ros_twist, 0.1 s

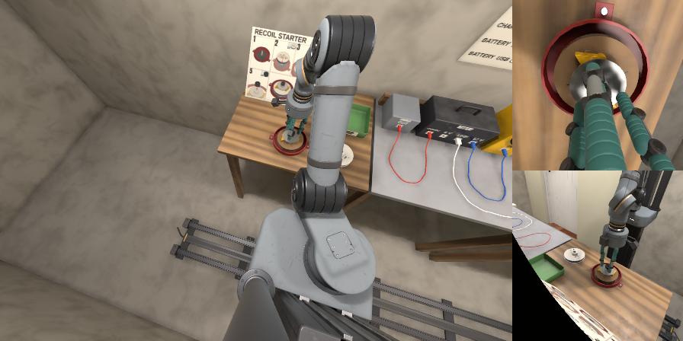R 530 185 878, 0 0 -100, -64 -77 0, 46. Base. Camera -1 187 1561, 41 12 -90, 29 -96 0

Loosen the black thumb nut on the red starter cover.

twist: {linear: {x: 0.000, y: 0.000, z: 0.000}, angular: {x: 0.00, y: 0.00, z: 0.00}}
gripper: {position: 0.006}
cmd_vel: {linear: {x: 0.000, y: 0.000}, angular: {z: 0.00}}
